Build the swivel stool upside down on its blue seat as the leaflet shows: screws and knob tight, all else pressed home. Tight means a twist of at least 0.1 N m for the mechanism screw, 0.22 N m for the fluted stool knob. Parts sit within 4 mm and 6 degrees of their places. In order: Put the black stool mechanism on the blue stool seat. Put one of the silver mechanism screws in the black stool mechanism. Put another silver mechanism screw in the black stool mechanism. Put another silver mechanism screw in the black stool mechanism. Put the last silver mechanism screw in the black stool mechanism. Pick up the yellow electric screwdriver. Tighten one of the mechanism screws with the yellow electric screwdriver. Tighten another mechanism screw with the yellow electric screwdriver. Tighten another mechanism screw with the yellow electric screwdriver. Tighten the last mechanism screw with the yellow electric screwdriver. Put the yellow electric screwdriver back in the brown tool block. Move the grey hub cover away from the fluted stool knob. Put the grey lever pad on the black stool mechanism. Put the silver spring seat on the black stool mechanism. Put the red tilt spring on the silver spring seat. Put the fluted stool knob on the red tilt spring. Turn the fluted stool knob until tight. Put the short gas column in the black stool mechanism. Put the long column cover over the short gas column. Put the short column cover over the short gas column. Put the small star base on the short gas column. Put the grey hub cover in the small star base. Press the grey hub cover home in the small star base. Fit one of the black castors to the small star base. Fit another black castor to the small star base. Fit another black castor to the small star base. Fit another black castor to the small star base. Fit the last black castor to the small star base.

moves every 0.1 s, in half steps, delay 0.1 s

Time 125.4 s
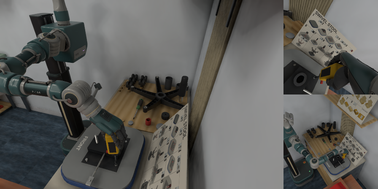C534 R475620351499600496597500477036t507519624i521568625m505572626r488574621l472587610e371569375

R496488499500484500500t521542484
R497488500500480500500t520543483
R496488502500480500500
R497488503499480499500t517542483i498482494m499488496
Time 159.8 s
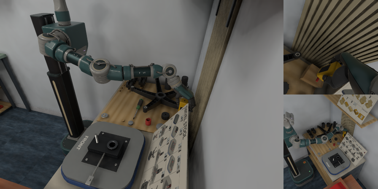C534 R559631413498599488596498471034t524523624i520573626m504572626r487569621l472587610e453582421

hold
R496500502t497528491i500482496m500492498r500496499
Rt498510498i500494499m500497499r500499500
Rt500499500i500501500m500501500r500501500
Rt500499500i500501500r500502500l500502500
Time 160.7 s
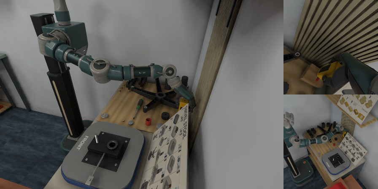C534 R559631413498599488596499471040t524520624i520576626m504574626r487572621l472589609e453582422

Rt494489500i501509500m500510500r501512500l500510496
Rt494494500i501504500m500505500l500507497
Rt496498500l500502499
Rl500499501
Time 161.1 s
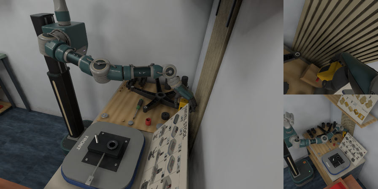C534 R559631413498599488596499471061t517509624i521585626m504585626r488585621l472600605e453582422

R497494503t499500500l500498501
R497472503t499500500l500497501
R497444503l500498501
R496416504i500500499l500498501
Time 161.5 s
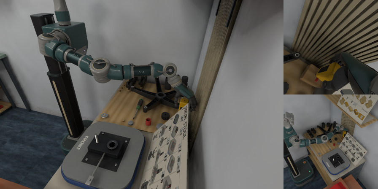C534 R559628413498599488596499471061t516509624i521585626m504585626r488585621l472595607e453582421

R493404505500498500500l500498501e501454493
R476410506500490500500l500497501e488462468
R452432508500480500500l500496501
R428476508501468501500l500497501
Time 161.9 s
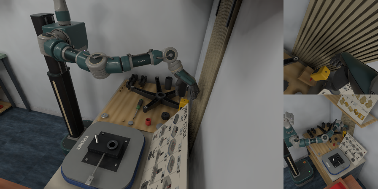C534 R556609414499599488597498476061t515509624i521585625m504585626r488585621l472592608e452574417

R416516510501460501500l500497501
R416544510501458501500l500497501
R423552511503458503500
R440562510502456504500
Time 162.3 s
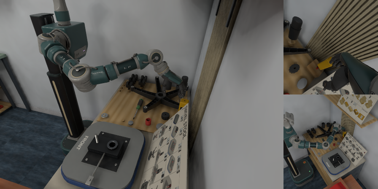C534 R540613415502599489600499504061t515509624i521585625m504585626r488585621l472588609e438581400

R459574507501456501500
R478588504501458501500
R490594502501460501500
R497590503501468501500e499530513
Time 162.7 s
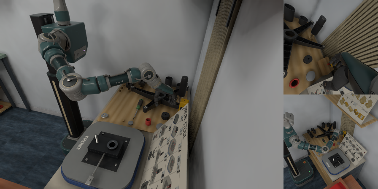C534 R532627416503599490595500531061t515509624i521585625m504585626r488585621l472588609e429589395

R497584503501478501500
R497570500
R497554500
R497528503
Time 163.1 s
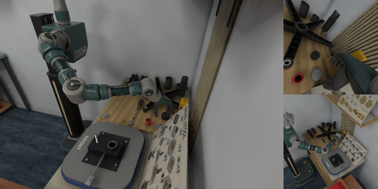C534 R532646416504600492588501547061t515509624i521585625m504585626r488585621l472588609e429595398

R497510503
hold
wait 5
R500498503
hold
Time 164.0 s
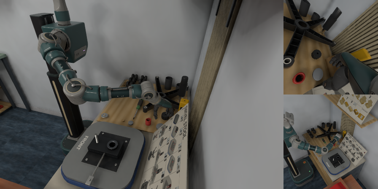C534 R532649416504600492588500547061t515509624i521585625m504585626r488585621l472588609e429597398

R499498501
hold
hold
Rt500498500i500503501m500502500r500499500
Rt500492500i501510501m501507500r500485496l501494501
